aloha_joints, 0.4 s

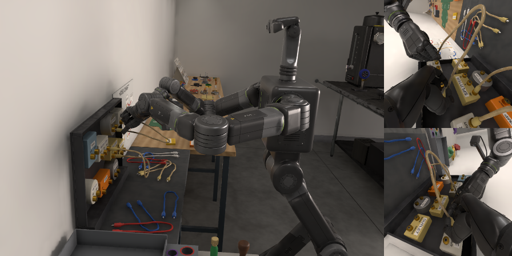R joints 59 23 -41 96 55 -68 -57, 589 -51 1094, 72 0 -70, 0 100 0, 0, tips 17 37 105, 19 55 108, 7 45 63, -10 43 56, -22 42 51. L joints 85 36 -80 88 79 -41 -53, 620 71 1091, 72 0 -70, 1 100 1, 0, tips 20 -39 105, 19 -56 107, 6 -45 63, -11 -43 56, -22 -42 51. Torso joints 351. Base. Camera 326 1339 1513, 2 -96 -29, -100 -3 4
[1.475, 0.624, -1.394, 1.532, 1.383, -0.712, -0.928, 0.00, 0.020, -0.039, 0.105, 0.019, -0.056, 0.107, 0.006, -0.045, 0.063, -0.011, -0.043, 0.056, -0.022, -0.042, 0.051, 1.022, 0.404, -0.712, 1.671, 0.967, -1.180, -0.990, 0.00, 0.017, 0.037, 0.105, 0.019, 0.055, 0.108, 0.007, 0.045, 0.063, -0.010, 0.043, 0.056, -0.022, 0.042, 0.051, 0.351, 0.000, 0.000, 0.000]

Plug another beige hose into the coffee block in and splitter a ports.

[1.472, 0.635, -1.390, 1.545, 1.362, -0.703, -0.907, 0.00, 0.021, -0.058, 0.094, 0.023, -0.036, 0.095, 0.006, -0.044, 0.063, -0.010, -0.043, 0.056, -0.022, -0.042, 0.051, 1.022, 0.404, -0.712, 1.673, 0.966, -1.180, -0.989, 0.00, 0.019, 0.044, 0.102, 0.020, 0.048, 0.104, 0.007, 0.044, 0.063, -0.010, 0.043, 0.056, -0.021, 0.041, 0.052, 0.351, 0.000, 0.000, 0.000]
